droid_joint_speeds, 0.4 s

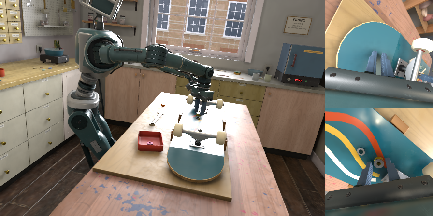R joints 101 49 -114 77 -79 76 2, 534 -347 87, -1 0 -100, -38 92 0, 33. L joints 74 -12 -79 32 -94 43 -150, 641 -170 70, 35 -60 -72, -20 -80 57, 12. Torso joints 417. Base. Camera 48 -1445 492, 24 91 -32, 97 -22 10

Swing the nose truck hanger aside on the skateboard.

[0.20, -0.27, 0.05, -0.23, 0.17, 0.25, 1.04, 0.70, 0.00, 0.00, 0.00, -0.01, 0.01, 0.00, -0.01, 0.89, 0.000, 0.000, 0.000, 0.000]
